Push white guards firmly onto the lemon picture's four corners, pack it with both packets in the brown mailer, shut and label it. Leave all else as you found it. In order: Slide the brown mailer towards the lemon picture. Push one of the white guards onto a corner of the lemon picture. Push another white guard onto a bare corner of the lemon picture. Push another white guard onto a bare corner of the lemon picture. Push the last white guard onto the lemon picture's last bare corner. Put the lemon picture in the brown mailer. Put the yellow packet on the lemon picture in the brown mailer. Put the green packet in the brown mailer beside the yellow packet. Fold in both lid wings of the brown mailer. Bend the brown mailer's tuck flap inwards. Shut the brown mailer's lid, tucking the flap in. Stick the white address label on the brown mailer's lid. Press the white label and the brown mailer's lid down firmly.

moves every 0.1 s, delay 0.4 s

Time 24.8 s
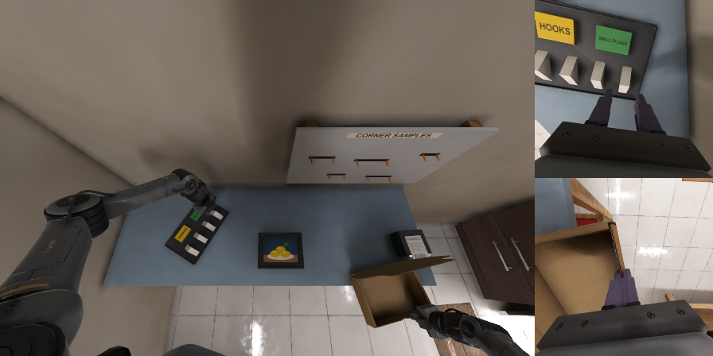C563 R649739212500600500521500402003e629602184 L431727320500600500548500588040e389611279 E515563

R485499500500503500500
R479499501500504501500
R476499503500504501500
R471500506500505500500
R467500509500505500500
R465500512500505501500
R465500514500506501500
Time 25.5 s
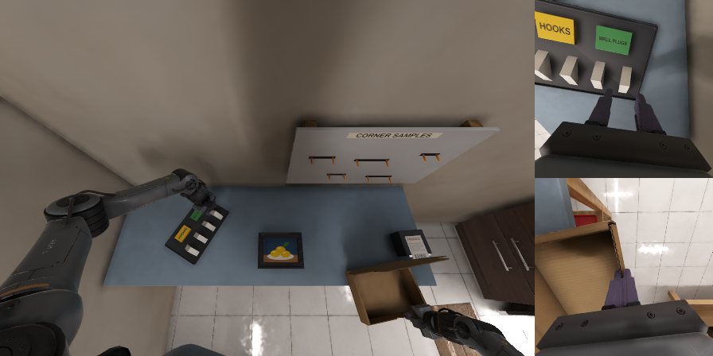C563 R643739212500600500517500402003e629602182 L431727320500600500548500588040e389611279 E515563

R464500516500506501500
R464500519500505501500
R464500522500506500500
R466500524500506500500e495512515
R468500526500505501500
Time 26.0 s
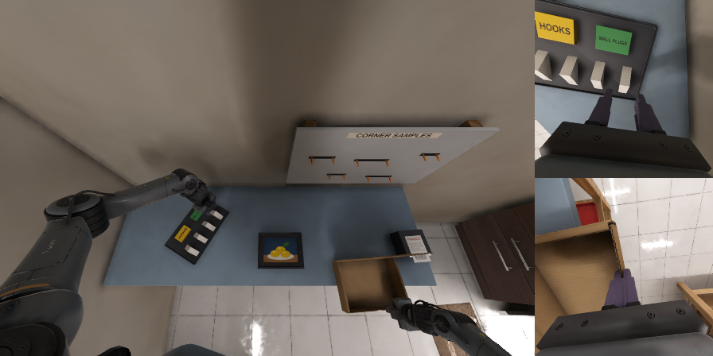C563 R624739218500600500506500400003e629603182 L431727320500600500548500588040e389611279 E515563

R471500527500505501500
R473500527500506500500
R476500527500505500500
R481500527500504501500
R485500524500504501500
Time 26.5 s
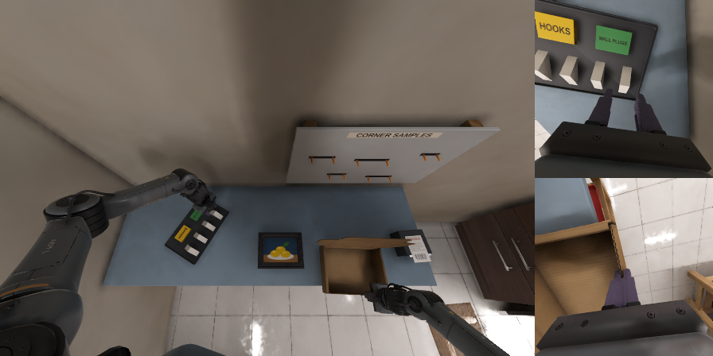C563 R605739231500600500495500400003e626609189 L431726320500600500548500588040e389611279 E515563

R488500520500504500500
R490500517501503500533
R495500510
R499500503
hold
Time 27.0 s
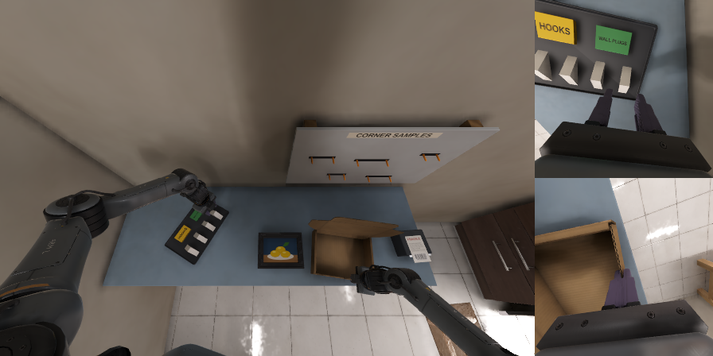C563 R594739245500600499485499401003e621616197 L431726320500600500548500588040e389611279 E515563

hold
hold
hold
hold
R500482500
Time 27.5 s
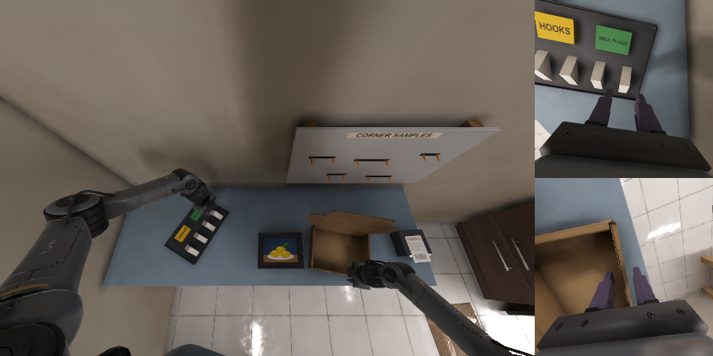C563 R592739249500600500483500401036e619618200 L431726320500600500548500588040e389611279 E515563

R497465501500500500504
R483469503500499500500
R464482504499498500500
R447492507499497500500
R441498508500496500500e480520523
R439500507500496500500
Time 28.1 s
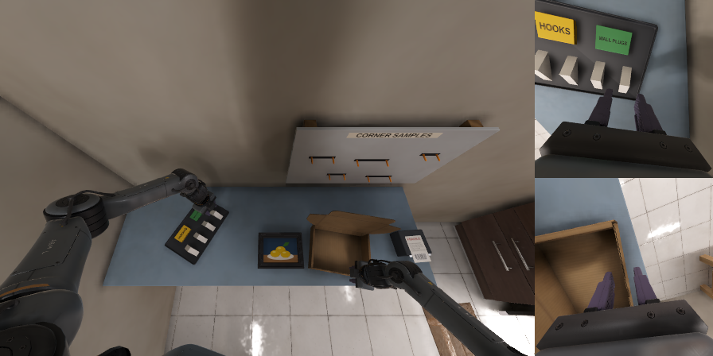C563 R591730249500600500483500401036e622614198 L431726320500600500548500588040e389611279 E515563

R439500507500496500500
R438500508500496500500
R439500508500497500500
R439500508500497500500
R439500507499496500500
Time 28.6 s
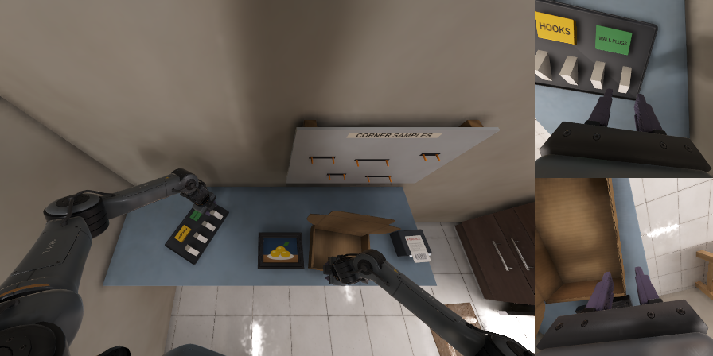C563 R561727253500600500490500401040e614622207 L431726320500600500548500588040e389611279 E515563

R439500507499496500500
R444500507500496500500
R465499504e472505515
R489499501
R501500501
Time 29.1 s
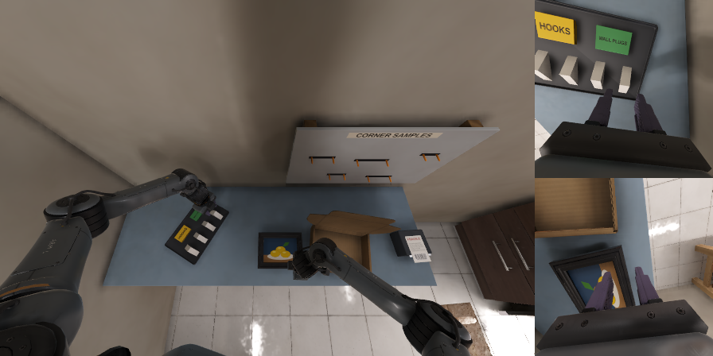C563 R527727257500600499497499400040e593635220 L431726320500600500548500588040e389611279 E515563

hold
R500501500 L500503500
R501508500 L501519501
R501516499 L502536501
R501519499 L502539499500499500500
